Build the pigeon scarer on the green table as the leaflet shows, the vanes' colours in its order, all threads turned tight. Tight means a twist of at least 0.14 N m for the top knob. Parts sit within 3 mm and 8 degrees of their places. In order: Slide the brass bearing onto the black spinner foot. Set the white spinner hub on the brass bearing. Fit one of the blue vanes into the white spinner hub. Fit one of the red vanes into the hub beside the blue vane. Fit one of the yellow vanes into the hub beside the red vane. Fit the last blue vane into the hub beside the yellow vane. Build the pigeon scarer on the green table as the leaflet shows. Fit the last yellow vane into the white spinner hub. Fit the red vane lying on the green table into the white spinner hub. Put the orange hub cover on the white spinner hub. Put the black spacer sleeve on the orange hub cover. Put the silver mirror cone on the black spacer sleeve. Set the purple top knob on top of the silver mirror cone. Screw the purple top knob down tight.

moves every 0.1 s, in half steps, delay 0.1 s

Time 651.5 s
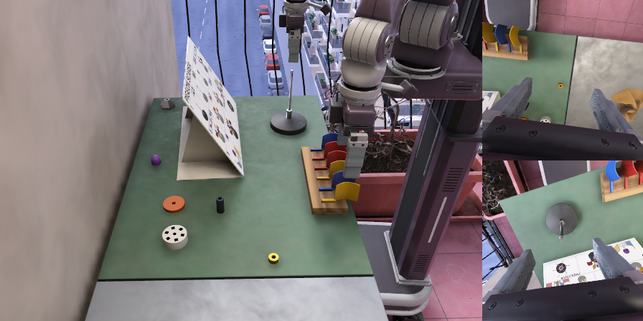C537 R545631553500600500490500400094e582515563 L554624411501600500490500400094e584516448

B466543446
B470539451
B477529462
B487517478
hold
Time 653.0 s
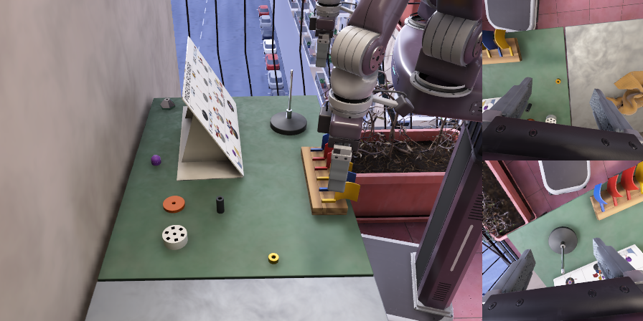C537 R562631546500600500475500403094e599515551 L548626403502600500475501403094e582517436

R536510559 L468584513494512485460
R542514573 L457604516491514482500
R549516582 L451618519490516480500
R552518585 L449624520490516480476
R551516582 L449624518489518480500
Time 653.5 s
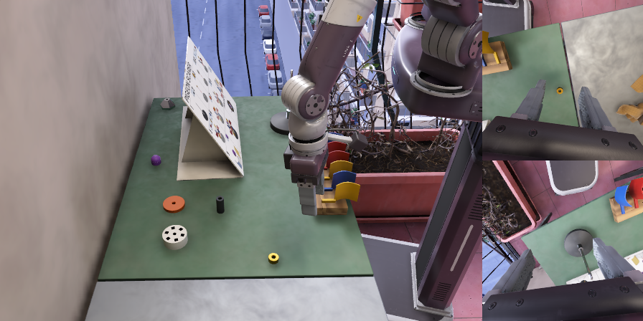C537 R572635565499600500476499403094e602514561 L538653407519598494463501407039e560538431

R549514574 L449622518489518480500
R539510560 L451618517487518481500
R528506544 L454610514487516483500
R517504524 L464584512491512488500
L475556509494508493500
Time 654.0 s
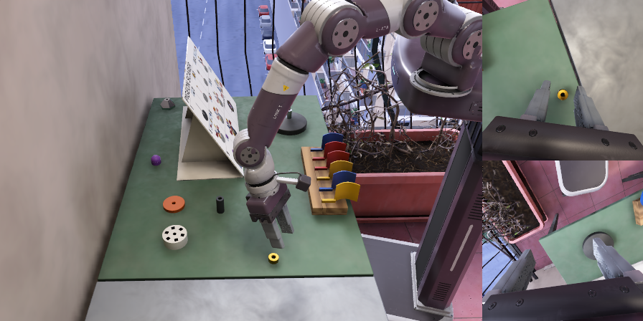C537 R580638578499600500475500403094e604515569 L526681410534592481450501413039e542571436

L489528505496506499500
hold
hold
hold
hold
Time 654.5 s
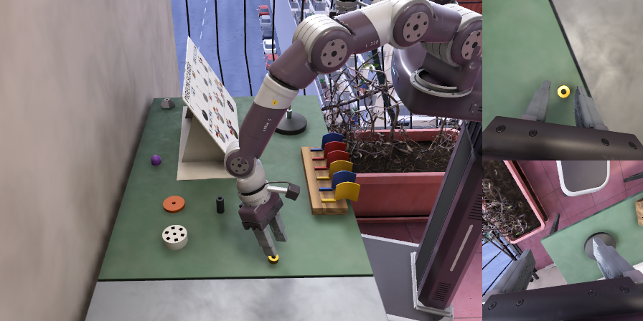C537 R581638578500600500475500403094e604515569 L524685411534591479448500414039e541575438

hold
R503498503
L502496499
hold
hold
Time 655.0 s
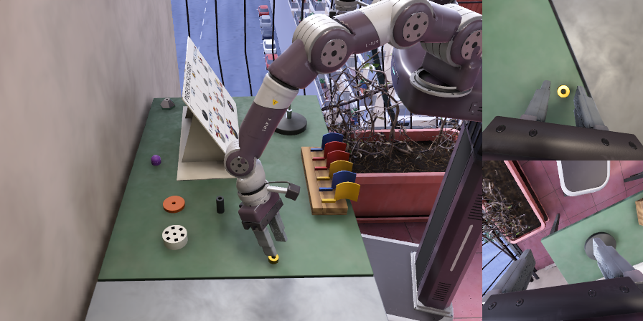C537 R581638578500600500475500403094e604515569 L524685410534591479448500415039e541575438

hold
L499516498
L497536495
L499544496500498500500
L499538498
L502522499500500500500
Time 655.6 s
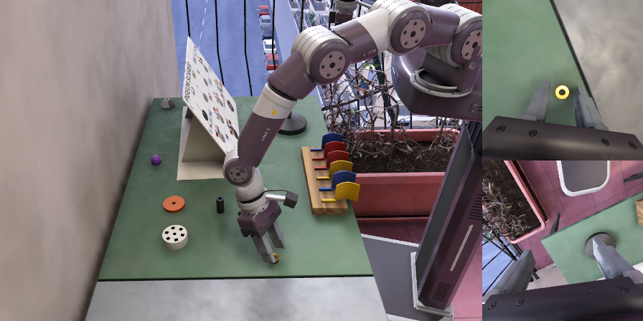C537 R581638578500600500476500403094e604515569 L523692410535591479449500414040e541583437

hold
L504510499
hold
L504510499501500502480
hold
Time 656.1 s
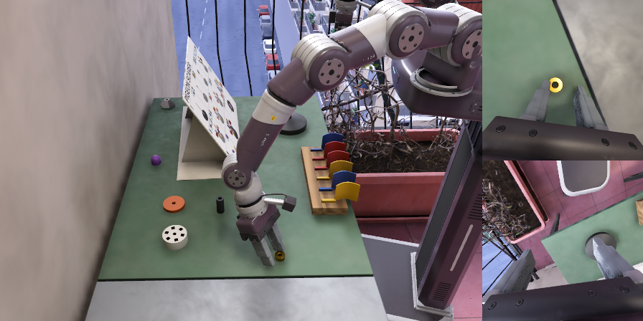C537 R581638579500600500475500403094e604515569 L523693410536591479449501414040e541584437

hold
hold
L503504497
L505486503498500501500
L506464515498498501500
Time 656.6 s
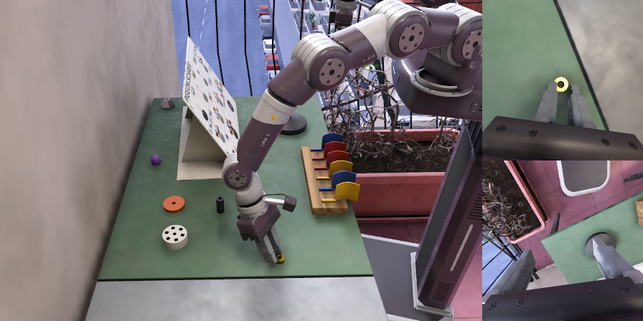C537 R581638579500600500476500403094e604515569 L523693410535591480449501414020e541583437

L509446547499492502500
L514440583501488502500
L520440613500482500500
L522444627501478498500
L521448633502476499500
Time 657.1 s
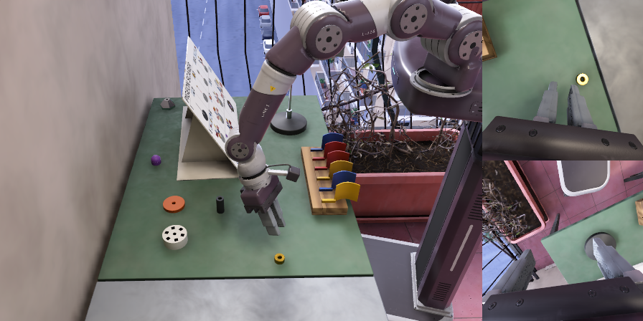C537 R581638578500600501475500403094e604515569 L526680428536591482458499409020e540566450

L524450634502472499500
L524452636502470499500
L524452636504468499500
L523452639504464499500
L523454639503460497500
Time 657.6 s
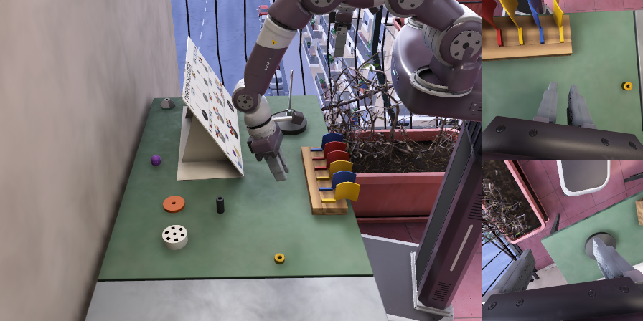C537 R581638579500600501475500403094e604515569 L530668462539592491481499402020e543553469

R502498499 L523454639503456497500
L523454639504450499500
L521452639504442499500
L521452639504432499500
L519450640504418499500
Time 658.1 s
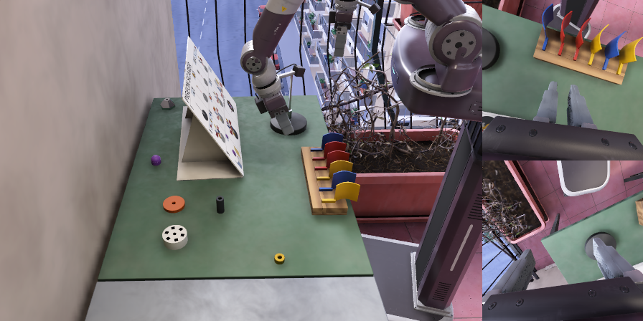C537 R581638579500600500476500403094e604515569 L535656498539592509525499403020e550544484

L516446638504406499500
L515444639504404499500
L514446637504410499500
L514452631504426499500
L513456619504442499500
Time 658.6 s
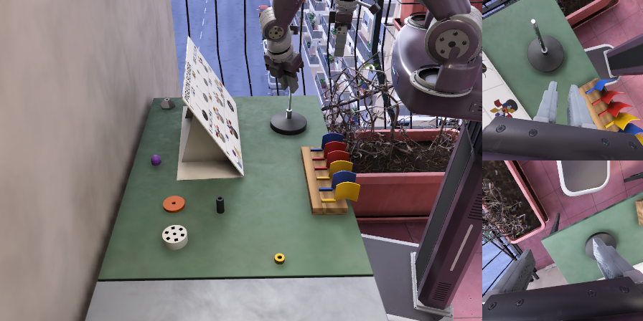C537 R581638579500600500475500403094e604515569 L538644533521592534586499449020e563534495

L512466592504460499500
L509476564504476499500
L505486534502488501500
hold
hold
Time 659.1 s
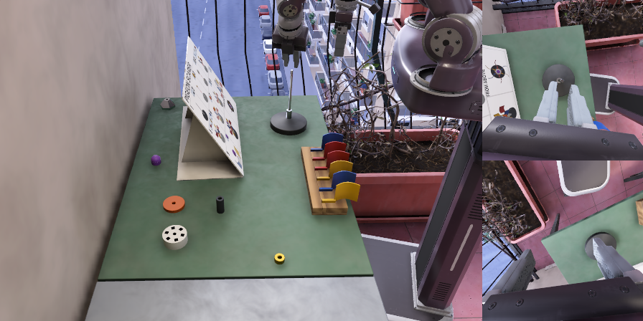C537 R581638579500600500476500403094e604515569 L540638551511592539596500472020e569531501

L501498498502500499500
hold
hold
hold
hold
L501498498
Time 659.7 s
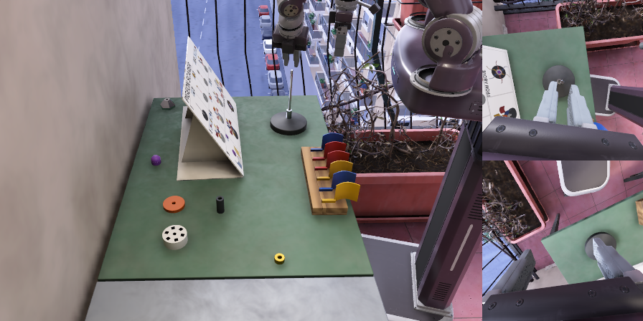C537 R581638579500600500476500403094e604515569 L540638551511591539596500473020e568531501

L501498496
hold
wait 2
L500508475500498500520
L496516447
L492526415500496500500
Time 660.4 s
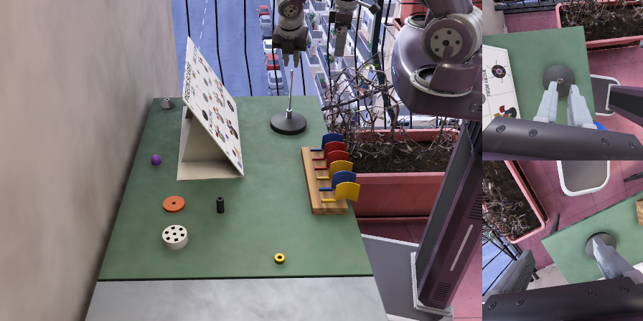C537 R581638579500600500476500403094e604515569 L540639547511591539596500473040e567531498

L487534392500494500500
L488542377500494500500
L486542371498494501500
L486542371498492501500
L486542371498492501500
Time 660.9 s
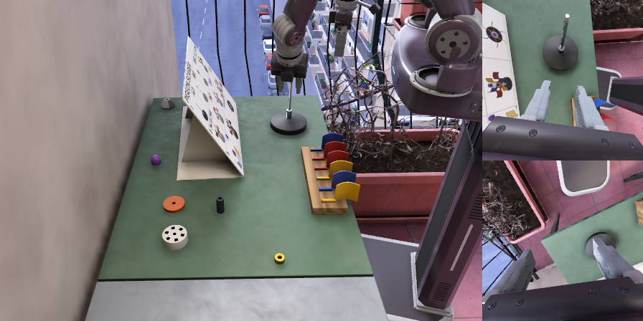C537 R581638579500600500476500403094e604515569 L537648519509591540598500478040e560535482

L488544371498494501500
L488544371498494501500
L488544371498494501500
L486544369496492501500
L486544371496492501500
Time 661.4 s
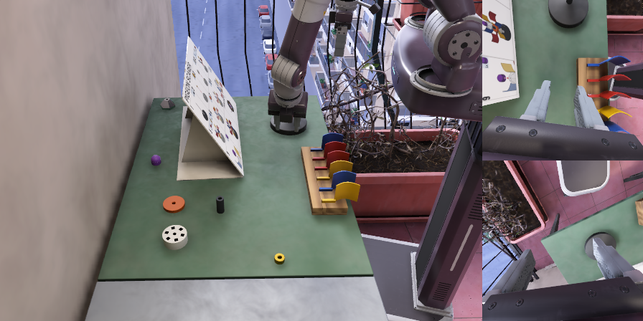C537 R581638579500600500476500403094e604515569 L534660486507591541599500484040e553543461

L488542371498494501500
L488542371498494501500
L486542371496494501500
L488542371496492501500
L486542371496492501500
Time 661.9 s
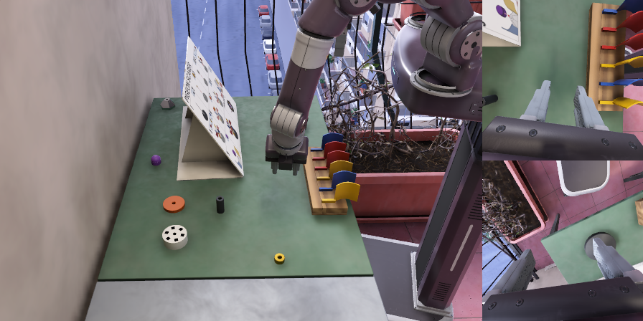C537 R581638578500600500476500403094e604515569 L530671454504591542600500490040e551555437

L486542371498494499500
L487542373498494499500
L490540378498494501500
L491536389496494501500
L493528413496494501500
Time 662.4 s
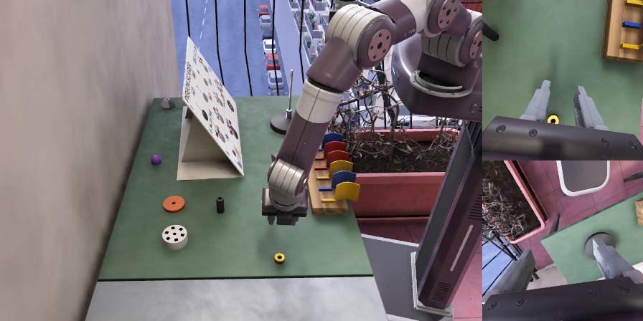C537 R581638578500600500476500403094e604515569 L527682422502591542600500496040e555571418

L494518439
L496508470
hold
hold
hold
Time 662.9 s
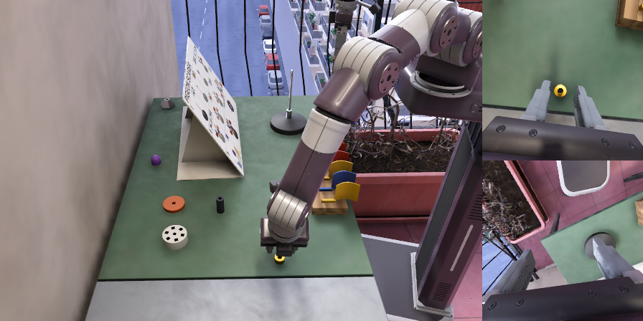C537 R581638578500600500475500403094e604515569 L526685411501591541600500498040e556576414

hold
hold
hold
L503496503
hold
hold
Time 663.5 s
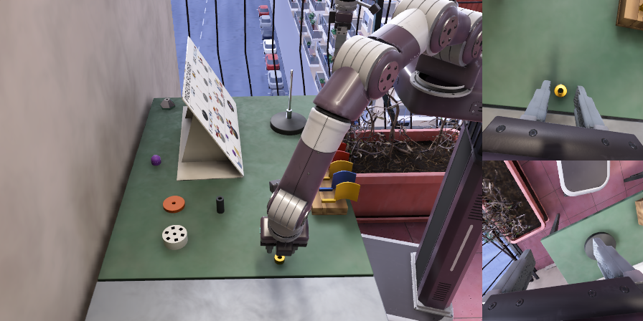C537 R581638578500600501476500403094e604515569 L526685411501591541600500498040e556576414

hold
L502516501
L501534502
L501542502
L500534500
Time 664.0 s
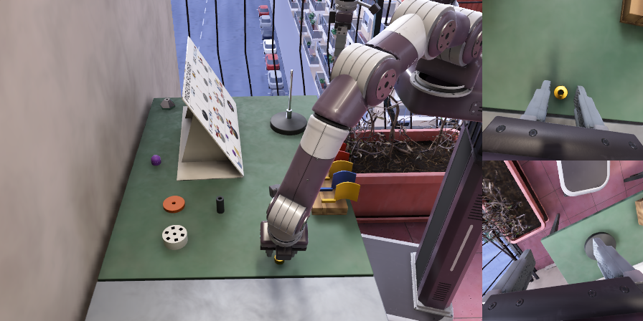C537 R581638578500600500476500403094e604515569 L526691411501591541600500498040e555582414

L502520499
hold
hold
hold
L502498501500500500480
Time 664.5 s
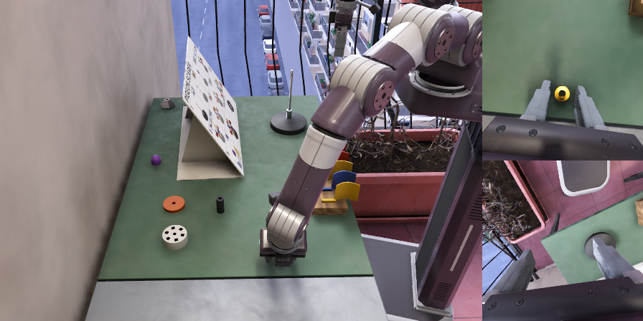C537 R581638578500600500475500403094e604515569 L526694411501591541600500498040e555584414

hold
hold
hold
L502494501
L502478506500500500496
L504458515
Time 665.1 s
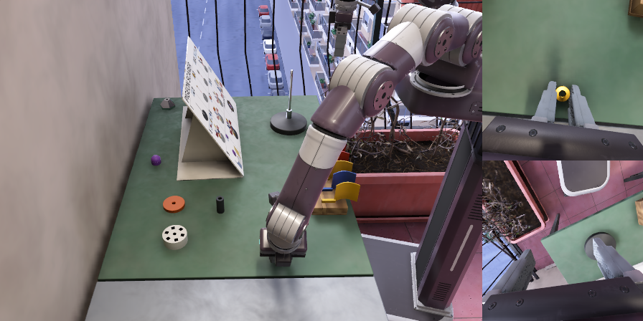C537 R581638578500600501475500403094e604515569 L526693411501591541600500498022e555583414

L508446544
L510444574
L510444601500502500500
L512444615
L514448622502504499500
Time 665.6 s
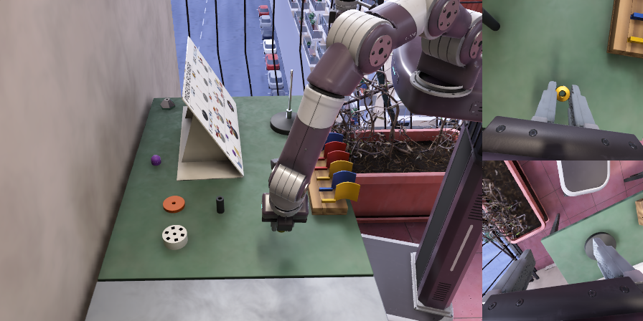C537 R581638578500600501475500403094e604515569 L528679431501592540600500498022e553564425

L516450622
L517452624502504499500
L515452624
L515454626502504501500
Re502500499 L515456626504504501500e500454585
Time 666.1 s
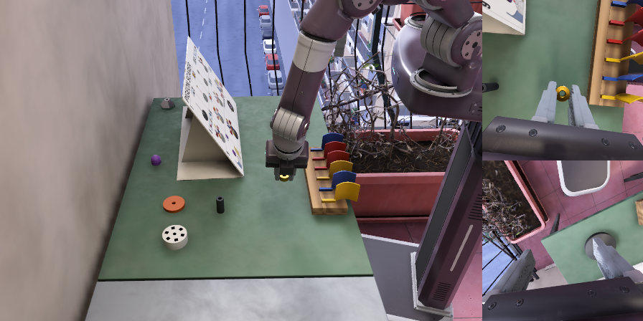C537 R581638578500600501475500403094e604515569 L531667462502592539600500495022e552549446

L515456626504504499500
L515456626502506499500
L515458626502506499500
L515458626504506501500
L516456628504508501500
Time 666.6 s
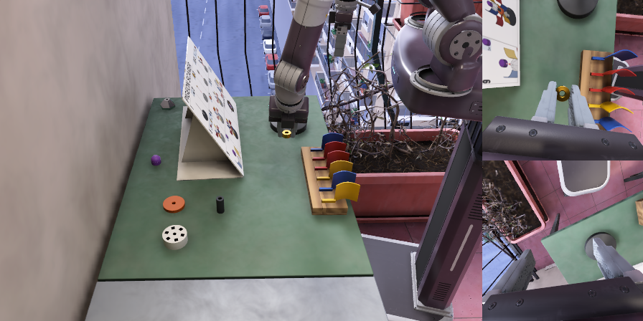C537 R581638579500600501475500403094e604515569 L534657494504592539600500490022e556539469

L517456626504510499500
L517456626502512499500
L517458626502516499500
L515454626502516499500
L517452624504514499500
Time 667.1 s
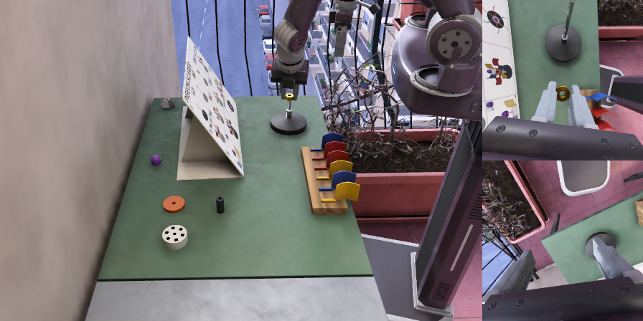C537 R581638579500600500475500403094e604515569 L537646526509592539598500479022e563532489

L517456618504510499500
L514460606502508499500
L510468582502506499500
L507478556
L504488530
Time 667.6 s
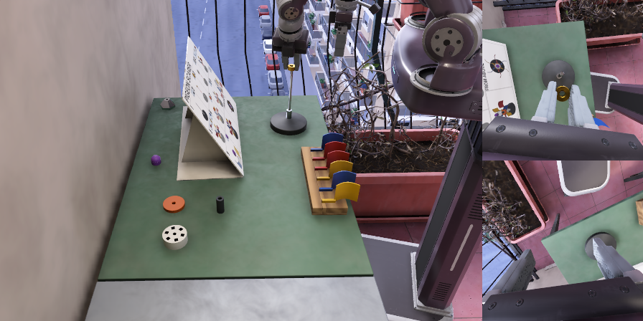C537 R581638579500600500476500403094e604515569 L540638549512592539596499473022e568531500

hold
hold
hold
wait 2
L501498496
hold
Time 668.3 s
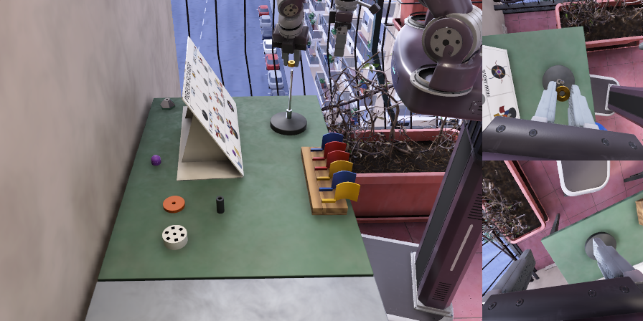C537 R581638579500600500476500403094e604515569 L540638551512591539596500473022e568531501

hold
hold
L506512515
L510524528
L509528525
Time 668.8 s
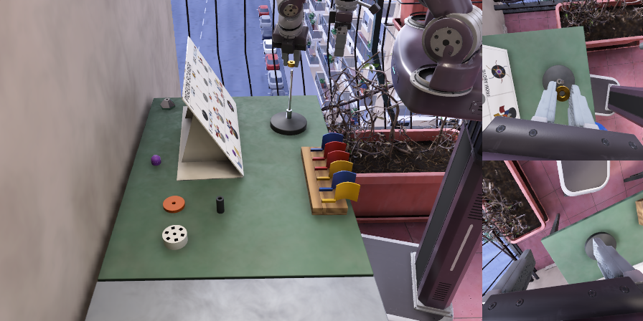C537 R581638579500600500475500403094e604515569 L541640552512591539596499473022e568533503

L505524511
L502526501
L501536498
L501558498
L499576498
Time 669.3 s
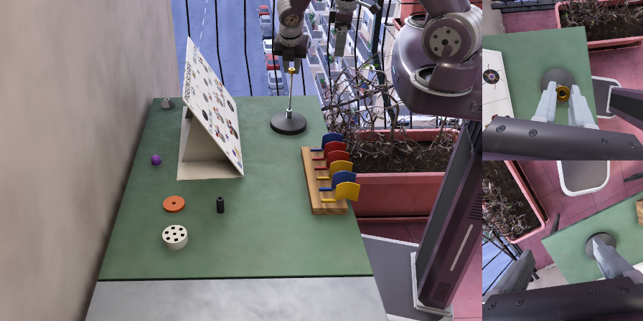C537 R581638579500600500476500403094e604515569 L541648555512591539596499473022e565540507

L502590499
L502592499
L501588498
L499582498
L501562498
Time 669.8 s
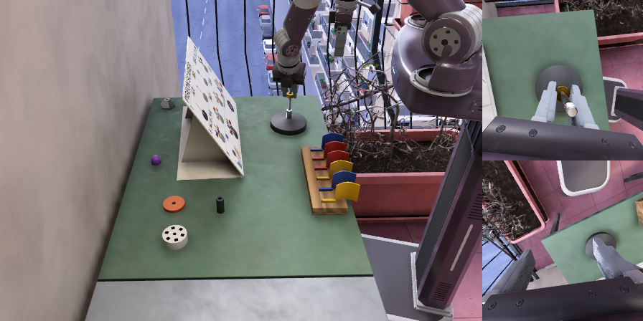C537 R581638579500600500476500403094e604515569 L541671555512591539596499473022e559559511

L501540498
L499516498
hold
hold
L502498499500500500540
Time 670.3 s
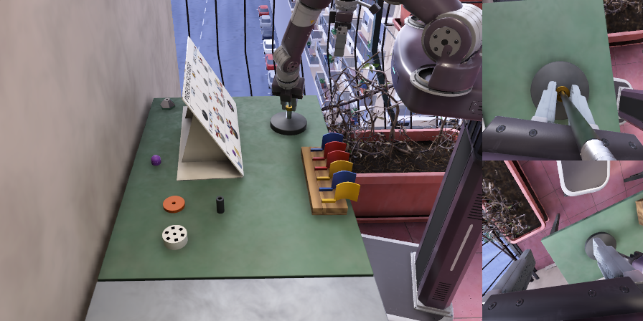C537 R581638579500600500476500403094e604515569 L541679555512591539596499473022e559564512

L502498499500500500540
L501498498500500500540
L501498498500500500517
hold
hold
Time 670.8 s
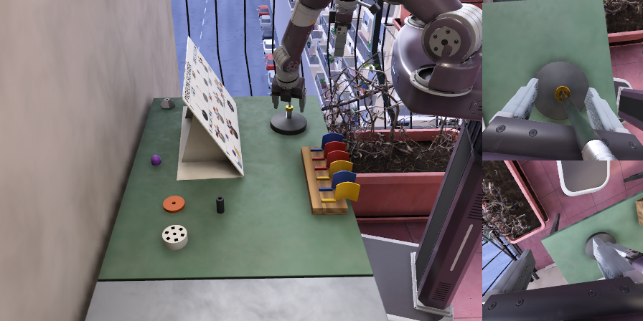C537 R581638579500600500476500403094e604515569 L541679555512591539596499473076e559564512

L501496496
L496486478
L489472459
L480460441501496502500
L472456427501492502500
L457458408502484499500
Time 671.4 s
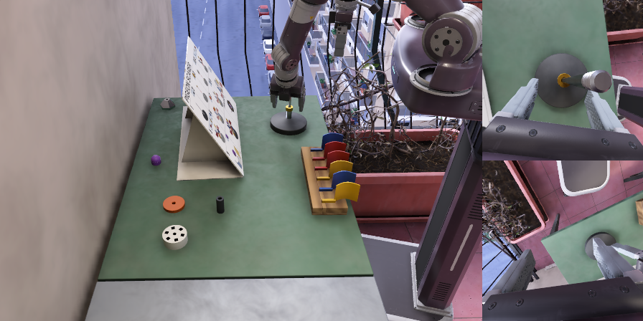C537 R581638579500600500476500403094e604515569 L538673546510591539597500474076e557556504

L443462395501472498500
L435466389504464499500
L431470388504458499500
L428470387502452499500
L426470387502448501500
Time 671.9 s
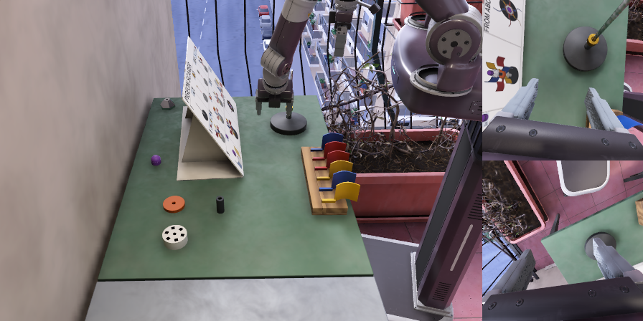C537 R581638579500600500476500403094e604515569 L523664520499590544600499503076e551549483

L426472387504442501500
L424476388504436501500
L421484384505432503500
L421494382503430503500
L423510384503436503500
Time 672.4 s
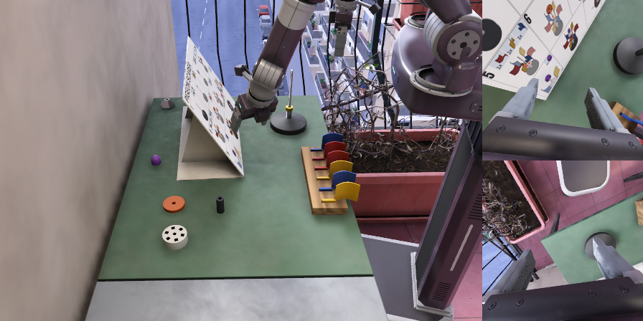C537 R581638578500600500476500403094e604515569 L504659491475588541584499554076e550547465

L426522385503442503500
L428532385502452506500
L430538386501460504500
L433542388501466504500
L433544388499468504500
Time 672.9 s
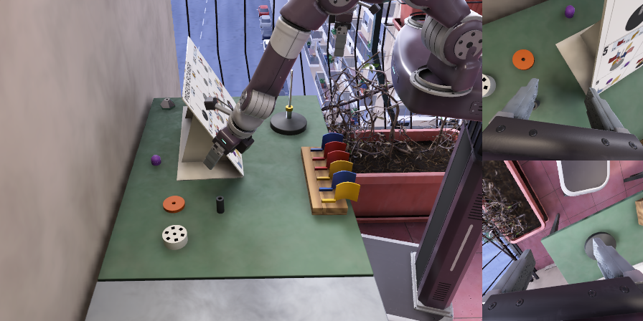C537 R581638578500600500476500403094e604515569 L485667462458586528553499585076e545559451

L433544388499472504500
L435542389499474504500
L439540396499478502500
L444536405499480502500
L457528425499484502500
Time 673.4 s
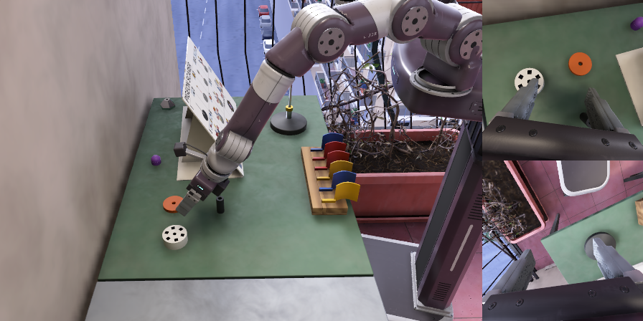C537 R581638578500600500476500403094e604515569 L469678434451586518534499594076e539578438

L470518448499488504500
L485506475
L496500493
L500498500
L501498502500500500500
